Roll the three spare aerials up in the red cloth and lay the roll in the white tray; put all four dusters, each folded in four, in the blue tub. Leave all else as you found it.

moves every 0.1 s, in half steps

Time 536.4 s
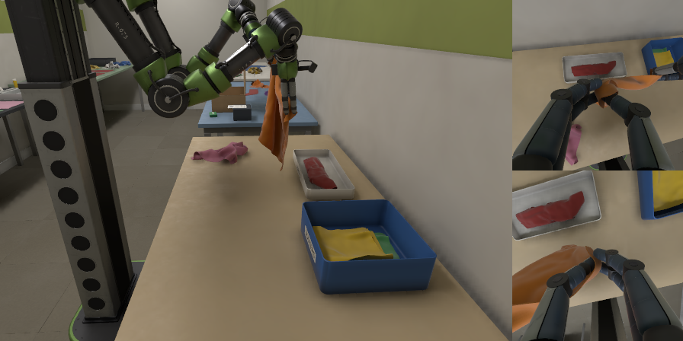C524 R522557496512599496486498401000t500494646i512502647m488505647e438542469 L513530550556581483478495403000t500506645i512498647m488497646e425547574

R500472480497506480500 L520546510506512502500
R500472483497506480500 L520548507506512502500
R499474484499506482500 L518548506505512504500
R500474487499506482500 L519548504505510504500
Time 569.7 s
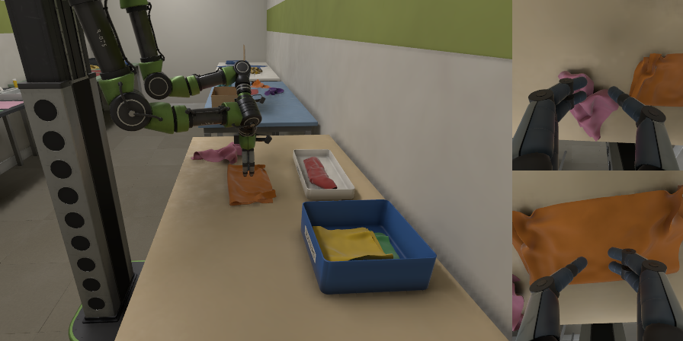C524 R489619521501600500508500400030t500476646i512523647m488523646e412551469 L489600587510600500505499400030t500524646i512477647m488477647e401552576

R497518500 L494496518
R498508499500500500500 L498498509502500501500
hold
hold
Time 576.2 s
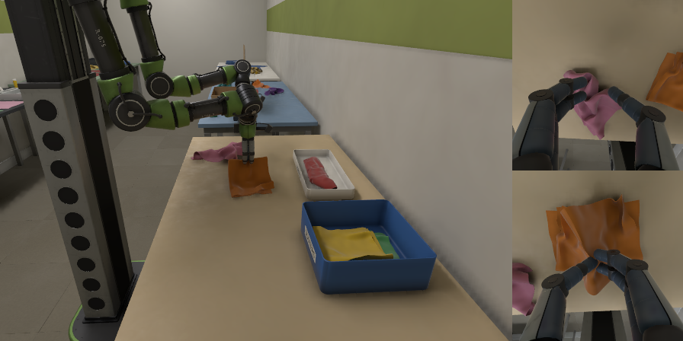C524 R490607520500600500507500400000t500492644i512503645m488504646e411551469 L488599590509600500505500400030t500524646i512477647m488477647e402552577

R504434498
R504434498
R507434498
R508434496500502500500
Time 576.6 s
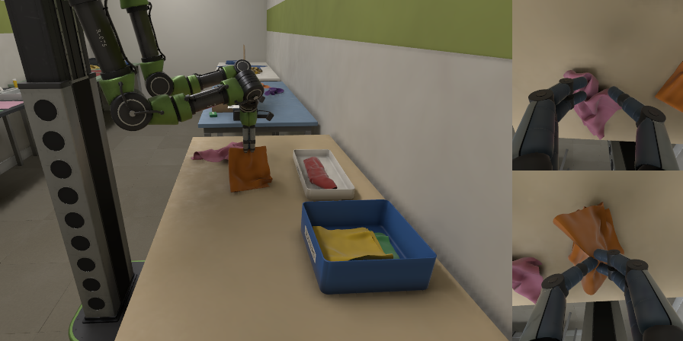C524 R491597520501600500506500400000t500492644i512503645m488504646e412551469 L488599590509600500505500400030t500524646i512477647m488477647e402552577

R510434497
R508436496
R508440496
R508446496
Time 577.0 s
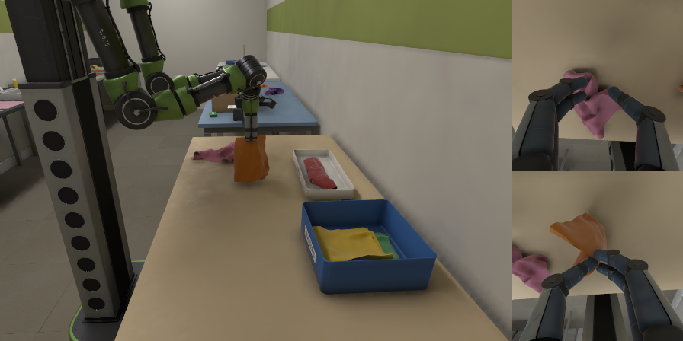C524 R492586520501600500505500400000t500492644i512503645m488504646e415551470 L488599590509600500505500400030t500524646i512477647m488477647e402552577

R507454498
R504462498500502500500
R501470498
R501476498
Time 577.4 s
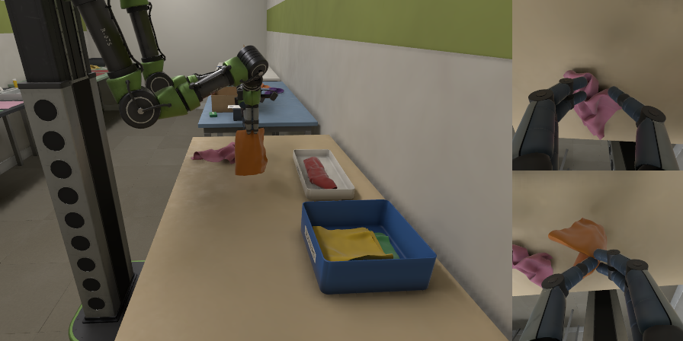C524 R493580520500600500504500400000t500492644i512503645m488504646e417550471 L488599590509600500505500400030t500524646i512477647m488477647e402552577

hold
hold
hold
hold
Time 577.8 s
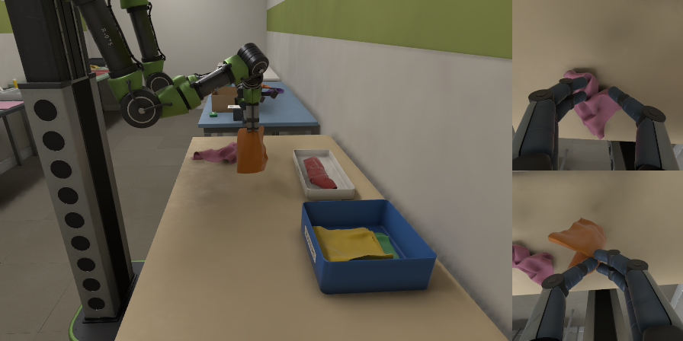C524 R494579520500600500504500400000t500492644i512503645m488504646e418550471 L488599590509600500505500400030t500524646i512477647m488477647e402552577

hold
hold
hold
hold
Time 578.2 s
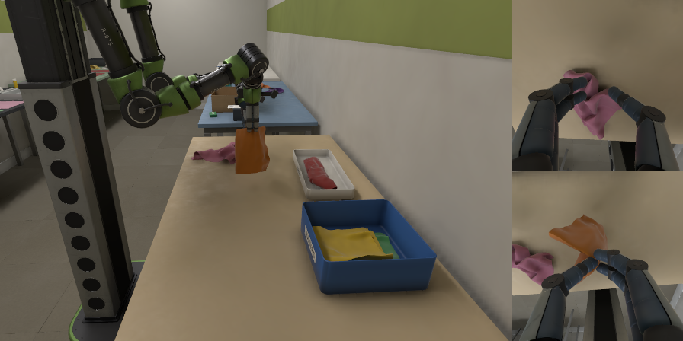C524 R494579520500600500504500400000t500492644i512503645m488504646e418550471 L488599590509600500505500400030t500524646i512477647m488477647e402552577

hold
hold
hold
hold
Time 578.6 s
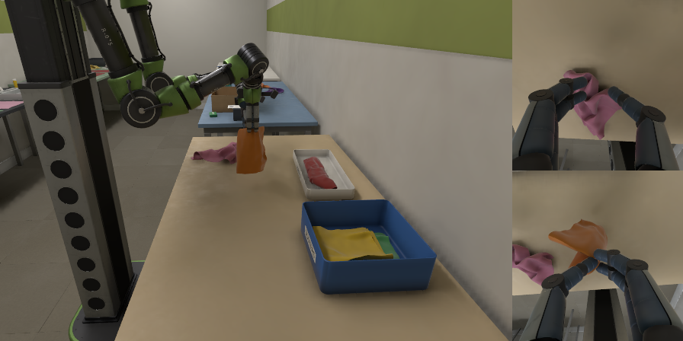C524 R494579520500600500504500400000t500492644i512503645m488504646e418550471 L488599590509600500505500400030t500524646i512477647m488477647e402552577

hold
hold
hold
hold
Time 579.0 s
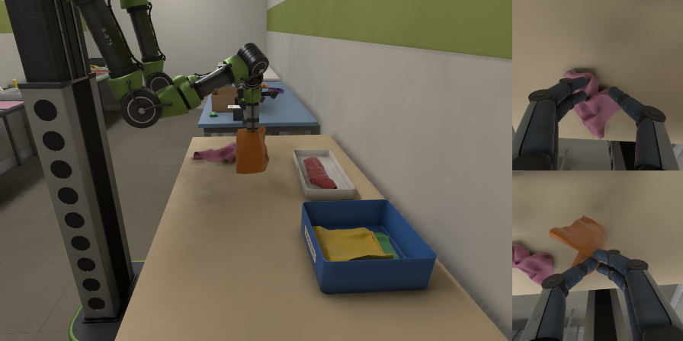C524 R494579520500600500504500400000t500492644i512503645m488504646e418550471 L488599590509600500505500400030t500524646i512477647m488477647e402552577

hold
hold
hold
hold
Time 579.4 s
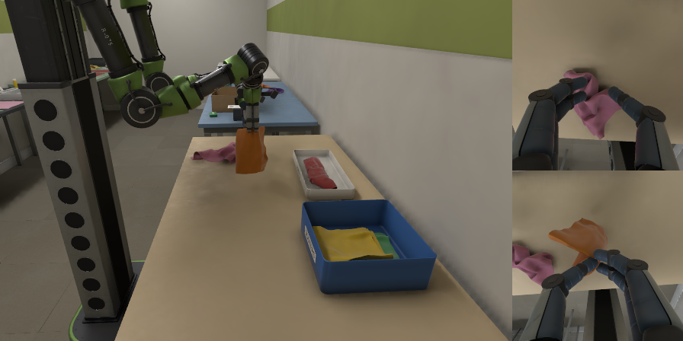C524 R494579520500600500504500400000t500492644i512503645m488504646e418550471 L488599590509600500505500400030t500524646i512477647m488477647e402552577

hold
hold
hold
hold
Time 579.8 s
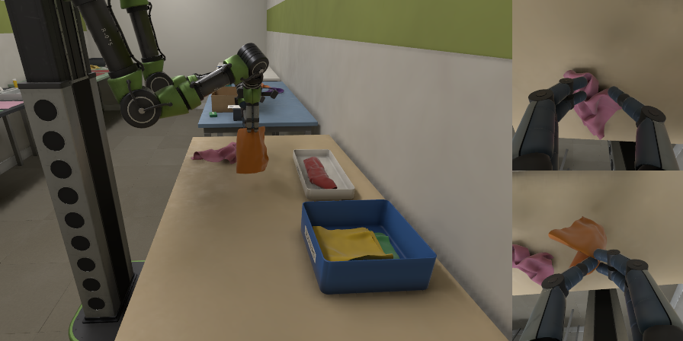C524 R494579520500600500504500400000t500492644i512503645m488504646e418550471 L488599590509600500505500400030t500524646i512477647m488477647e402552577

hold
hold
hold
hold
hold
